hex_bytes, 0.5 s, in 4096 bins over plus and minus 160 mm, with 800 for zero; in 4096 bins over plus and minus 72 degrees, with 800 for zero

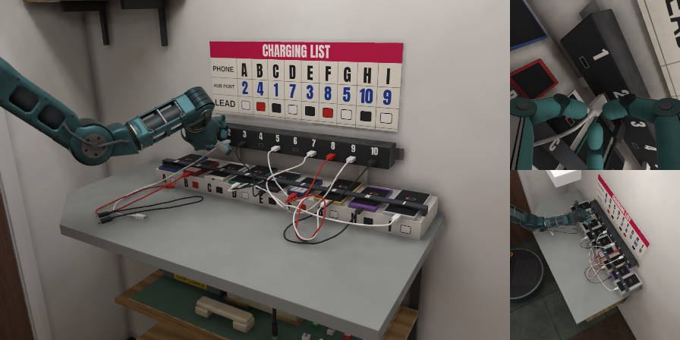R -102 362 1291, 45 53 72, 87 -42 -24, 21, tips 0 -19 137, 16 9 136, -17 10 136. Base. Camera 491, -1 33 95, 100 3 0

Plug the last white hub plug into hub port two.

800800800800800800F6780085B7FF7A87D68098507D0801800800800
